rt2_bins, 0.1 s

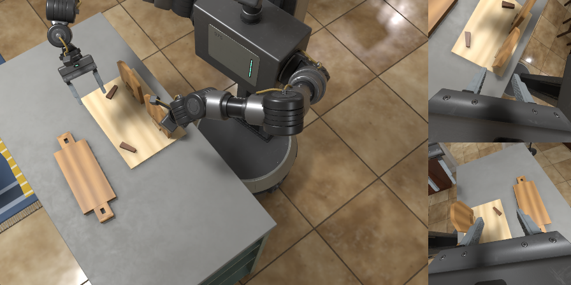R 543 -256 230, 23 71 -67, 95 -31 -1, 72. L 426 -20 197, -11 -46 -88, -99 -4 14, 56. Base. Camera 918 568 1544, -34 -28 -90, -65 76 1

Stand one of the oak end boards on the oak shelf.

0 128 128 128 128 128 128 88 126 122 122 124 122 115 126 128 128 128
